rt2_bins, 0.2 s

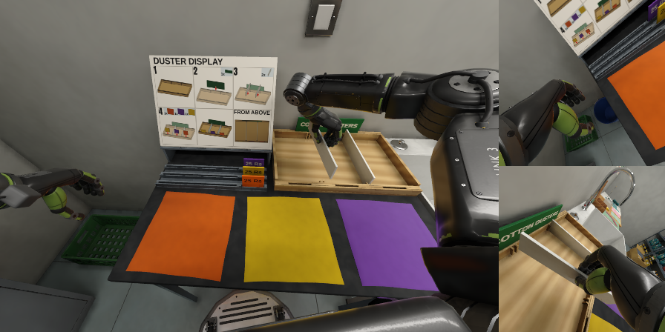R 542 -328 127, -1 -9 -100, -9 -99 9, 2, tips 15 40 124, 21 57 125, 5 57 125, -12 65 122, -27 67 109. L 373 345 142, 0 0 -100, -98 19 0, 50, tips 15 -14 125, 21 -79 125, 4 -79 125, -12 -80 122, -27 -82 109. Base. Head -8 47. Camera 101 -10 509, 68 -10 -73, -14 -99 0

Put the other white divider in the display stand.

0 136 123 120 129 128 118 255 128 128 128 128 128 128 128 128 128 128 128 128 128 128 128 128 128 128 128 128 128 121 128 128 128 128 128 128 128 128 128 128 128 128 128 128 128 128 128 128 128 128
